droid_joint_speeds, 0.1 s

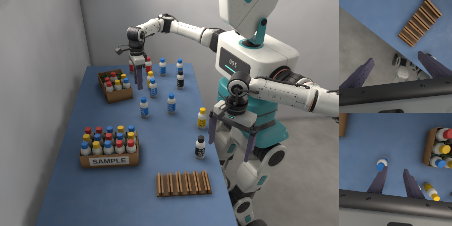R joints 101 58 -89 100 -83 99 49, 459 -313 166, 0 -1 -100, -12 -99 1, 46. L joints 144 64 -126 119 115 -92 74, 361 300 214, 0 0 -100, 42 -91 0, 128. Torso joints 365. Base. Camera 872 880 919, -35 -72 -60, -90 44 0

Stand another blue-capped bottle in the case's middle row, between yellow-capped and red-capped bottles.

[-0.10, -0.26, 0.01, 0.16, -0.01, -0.11, 0.40, 0.64, 0.01, 0.00, 0.00, 0.01, 0.00, 0.00, 0.01, 0.00, 0.000, 0.000, 0.000, 0.00]
